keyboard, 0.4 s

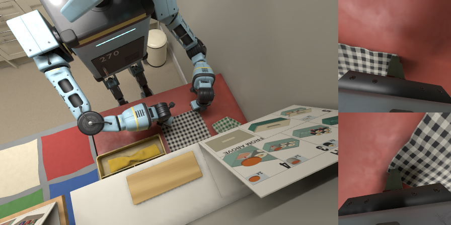R -1 950 262, 0 100 0, 92 0 -40, 0. L 212 950 351, 0 100 -2, 93 1 38, 0. Base. Camera 964, 4 94 33, 100 -4 0

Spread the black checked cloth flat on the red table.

R> a18 w52 e1 L> a16 w51 e1
